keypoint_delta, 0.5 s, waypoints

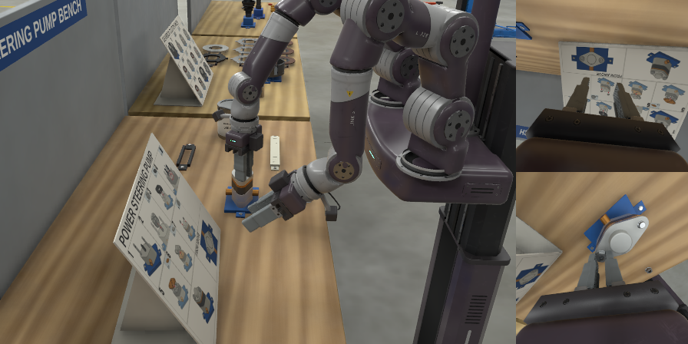R -22 622 1180, 0 100 0, 52 0 86, 17. L 5 581 914, -75 65 15, -20 0 -98, 45. Base. Camera 729, 1 46 89, 100 -2 0

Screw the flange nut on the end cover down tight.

R497500498498500524499500473 L500500500 B500500500
